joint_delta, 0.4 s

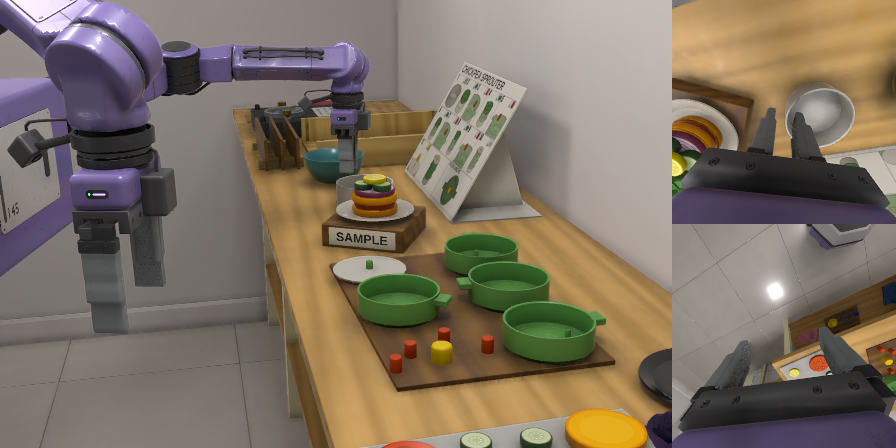R joints 150 0 -46 83 49 -91 -20, 468 -502 249, 0 0 -100, 0 100 0, 94. L joints 112 61 61 58 -42 -106 20, 555 549 103, 0 0 -100, 14 99 0, 25. Torso joints 676. Base. Camera 742 -1194 543, -12 94 -31, 99 11 -3

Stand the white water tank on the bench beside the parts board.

R500500500500500499500500 L451435513385519512376500 B500500500
